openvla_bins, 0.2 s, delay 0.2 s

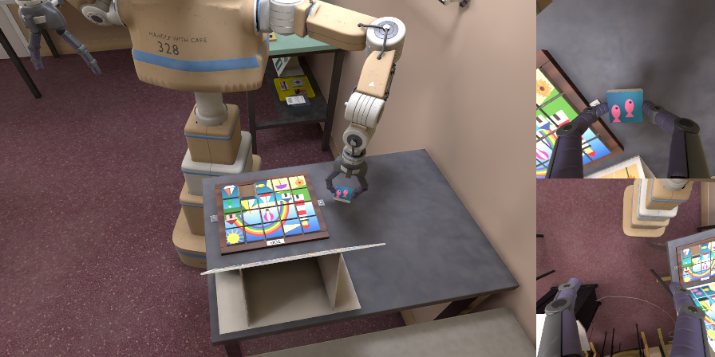R -480 -266 806, 1 66 75, 99 10 -10, 126, tips 0 -74 146, 0 74 147. L 231 40 1029, 0 66 75, 95 23 -21, 45, tips 0 31 146, 0 -31 146. Base. Camera 860, -1 -66 -75

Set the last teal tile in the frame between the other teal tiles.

128 128 128 128 128 128 255 128 128 128 128 128 128 85 123 134 129 151 157 62 128 128 128 128 128 128 128 128 128
